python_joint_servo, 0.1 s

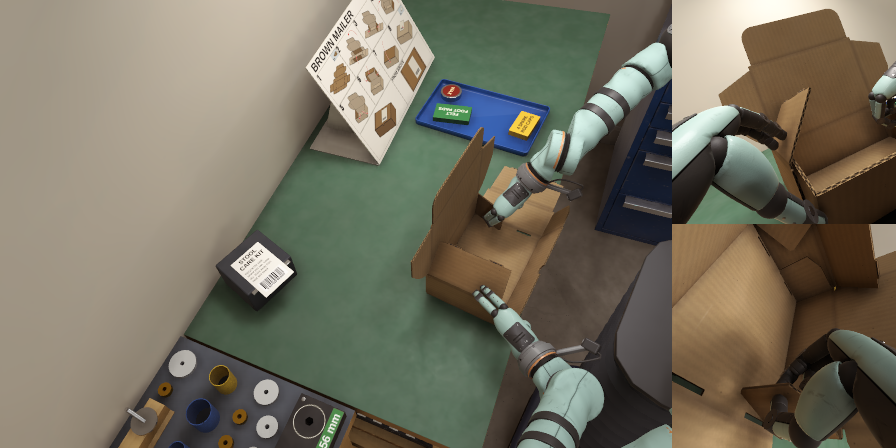R joints 53 55 -80 109 42 -35 21, 441 -113 33, 34 -6 -94, 32 95 6, 0, tips 12 27 91, 17 39 89, 6 41 54. L joints 40 57 -96 126 101 74 -64, 347 94 79, 49 -56 -67, -79 3 -61, 74, tips 12 4 105, 19 -83 105, 3 -82 105. Torso joints 336. Base. Camera 247 565 996, 41 -43 -81, -83 -54 -13
right.servo_j([0.924, 0.957, -1.393, 1.898, 0.736, -0.615, 0.359])
right.gripper.move(0.000)
right.move_thumb(0.012, 0.027, 0.091)
right.move_index(0.017, 0.039, 0.089)
right.move_middle(0.006, 0.041, 0.054)
left.servo_j([0.692, 0.993, -1.682, 2.204, 1.768, 1.298, -1.121])
left.gripper.move(0.074)
left.move_thumb(0.012, 0.004, 0.105)
left.move_index(0.019, -0.083, 0.105)
left.move_middle(0.003, -0.082, 0.105)
torso.move(0.336)
base.move(0.000, 0.000, 0.000)

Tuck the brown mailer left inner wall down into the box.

right.servo_j([0.918, 0.952, -1.399, 1.874, 0.733, -0.586, 0.345])
right.move_thumb(0.017, 0.046, 0.080)
right.move_index(0.020, 0.028, 0.080)
right.move_middle(0.006, 0.039, 0.054)
left.servo_j([0.699, 0.971, -1.673, 2.228, 1.835, 1.328, -1.192])
left.gripper.move(0.070)
left.move_thumb(0.016, 0.001, 0.105)
left.move_index(0.019, -0.081, 0.105)
left.move_middle(0.003, -0.083, 0.105)
